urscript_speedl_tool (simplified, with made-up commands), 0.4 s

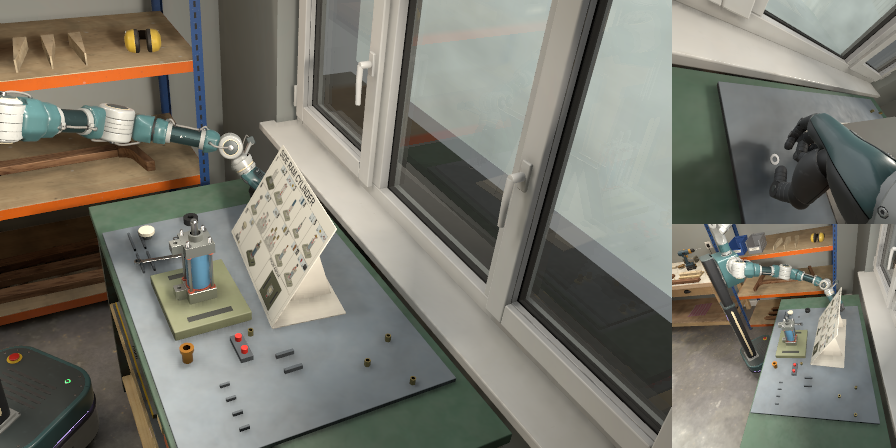R -146 1114 1728, 1 100 -1, 95 -1 -32, 14, tips 17 27 107, 18 67 108, 6 43 74, -10 40 66, -22 39 60. Base. Camera 1920, 3 56 83, 100 -6 0

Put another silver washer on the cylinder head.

speedl(in_tool([0.007, 0.005, 0.030, -0.02, 0.00, 0.00]), a=5)
rq_move(219)
set_thumb([0.000, 0.000, 0.000])
set_index([0.000, 0.000, 0.000])
set_middle([0.000, 0.000, 0.000])
set_ring([0.000, 0.000, 0.000])
set_little([0.000, 0.000, 0.000])
set_base([0.000, 0.000, 0.000])
